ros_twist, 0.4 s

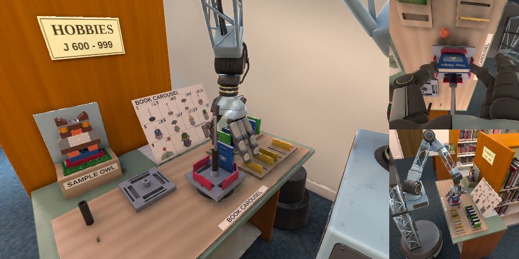R 501 -45 157, 0 6 -100, -100 10 1, 70, tips 0 -48 176, 30 99 175, 0 45 178, -30 107 171. Camera 182 450 499, 62 -66 -43, -74 -67 -5

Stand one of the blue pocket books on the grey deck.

twist: {linear: {x: 0.001, y: 0.000, z: -0.014}, angular: {x: 0.00, y: 0.00, z: 0.00}}
gripper: {position: 0.055}
thumb: {thumb_x: 0.000, thumb_y: 0.000, thumb_z: 0.000}
index: {index_x: 0.000, index_y: 0.000, index_z: 0.000}
middle: {middle_x: 0.000, middle_y: 0.000, middle_z: 0.000}
ring: {ring_x: 0.000, ring_y: 0.000, ring_z: 0.000}
